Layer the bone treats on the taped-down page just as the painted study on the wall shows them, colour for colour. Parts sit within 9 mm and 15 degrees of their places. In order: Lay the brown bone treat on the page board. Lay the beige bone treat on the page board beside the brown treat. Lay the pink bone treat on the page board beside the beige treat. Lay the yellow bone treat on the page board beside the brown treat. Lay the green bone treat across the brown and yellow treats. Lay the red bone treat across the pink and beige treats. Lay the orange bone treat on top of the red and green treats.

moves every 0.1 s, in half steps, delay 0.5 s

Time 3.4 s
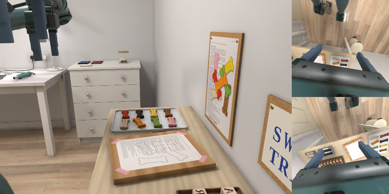C517 R443503345500600500501500600110e411456278 L419520417499600500500500600110e406483488

hold
B505499494
B518497480
B533493462
B545490449
B548489445
B544490450
B533493463
B517497481
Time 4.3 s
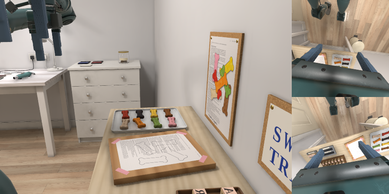C517 R445503341500600499505501600110e412456276 L425520413500600500504500600110e412483486

hold
hold
hold
hold
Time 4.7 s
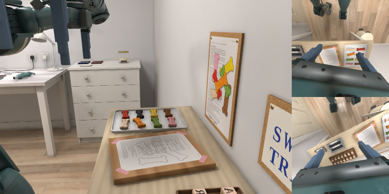C517 R460503319499600500520500598110e415456261 L451520394499600500519500598110e448483468

hold
hold
L506500506500494500460
L518504513500486500460
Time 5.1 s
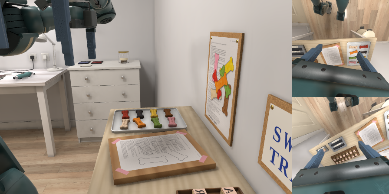C517 R460503318500600500522500598110e416456258 L453520392499600500521500598110e456483464

L537518531500470500460
L557532548500452500460
L571548559500440500460
L580560565501434498460
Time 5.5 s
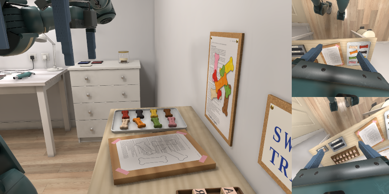C517 R461503317500600500522500598110e416456258 L454520392499600500519500598108e455483465

L582566566501432498464
L583568567501432498500
L583570567499432497500
L583570567499432497500
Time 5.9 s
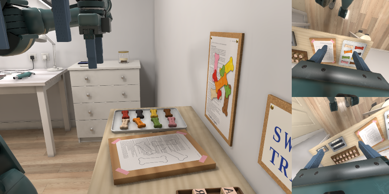C517 R461503317500600500522500598110e416456258 L463525400499600500493500600076e452486470

L582568566501432498500e493512507
L582568566501432498500
L584568565499432497500
L583568564499432497500
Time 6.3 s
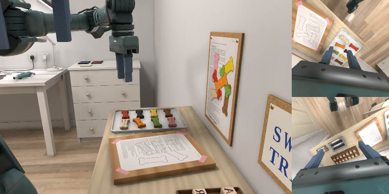C517 R461503317500600500522500598110e416456258 L483541416499600500439499579036e443494479

L576560560499438497500
L567550552499446497500
L547532534501462498500
L526516514501480498500
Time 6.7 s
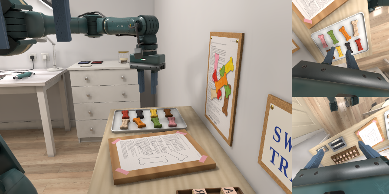C517 R461503317500600500522500598110e416456258 L500556431499600500408499539036e443498478

L512506503499492497500
hold
hold
L499498497500500500500
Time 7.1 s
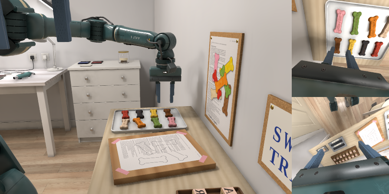C517 R461503317500600500522500598110e416456258 L514567443499600500400499500036e448501474

hold
L501502498
L499518497
L495534497
L495542497
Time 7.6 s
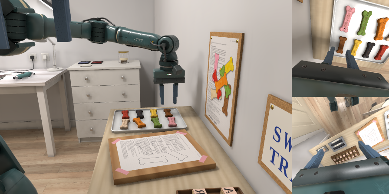C517 R461503317500600500522500598110e416456258 L515568443500600500400500496036e448502474

L498540499
L500528500
L500514500500500500479
hold
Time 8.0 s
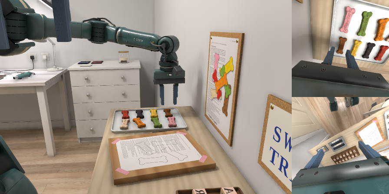C517 R461503317500600500522500598110e416456258 L515570443500600500400500496036e448503474

L500502500
L500502500
hold
hold
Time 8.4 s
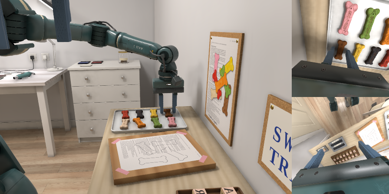C517 R461503317500600500522500598110e416456258 L514577443500600500400500496036e449505473

L500502500500500500495
hold
hold
L500492500
